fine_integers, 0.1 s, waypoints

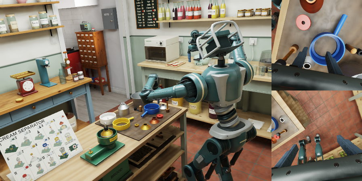R 476 -203 397, 0 0 -100, 0 -100 0, 110. L 522 193 111, 0 0 -100, 84 54 0, 50. Base. Camera -955 1119 870, 83 -43 -35, -49 -87 -10
47598,-20284,39714,31412,-9,10,11000,52245,19263,11136,15119,27474,-32,5046,0,0,0

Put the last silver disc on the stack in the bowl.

47590,-20288,39714,31420,-10,6,11000,55035,12387,9336,15089,27455,-129,5046,-12,-1,1
